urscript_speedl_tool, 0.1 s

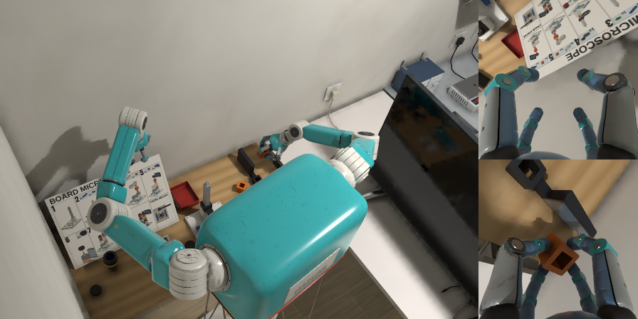R 226 1557 1258, -55 83 13, -41 -40 82, 34, tips 0 -24 123, 24 0 123, 0 24 123, -23 0 123. L -251 1257 993, -10 97 24, -70 10 -70, 67, tips 0 40 123, 40 0 123, 0 -40 123, -40 0 123. Base. Camera 2414, 6 79 61, 100 -8 0

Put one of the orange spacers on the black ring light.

speedl(in_tool([0.117, 0.001, -0.057, 0.00, 0.00, 0.00]), a=5) # right
rq_move(215) # right
set_thumb([0.000, 0.000, 0.000]) # right
set_index([0.000, 0.000, 0.000]) # right
set_middle([0.000, 0.000, 0.000]) # right
set_ring([0.000, 0.000, 0.000]) # right
speedl(in_tool([0.000, 0.000, 0.000, 0.00, 0.00, 0.00]), a=5) # left
rq_move(119) # left
set_thumb([0.000, 0.000, 0.000]) # left
set_index([0.000, 0.000, 0.000]) # left
set_middle([0.000, 0.000, 0.000]) # left
set_ring([0.000, 0.000, 0.000]) # left
set_base([0.000, 0.000, 0.00])
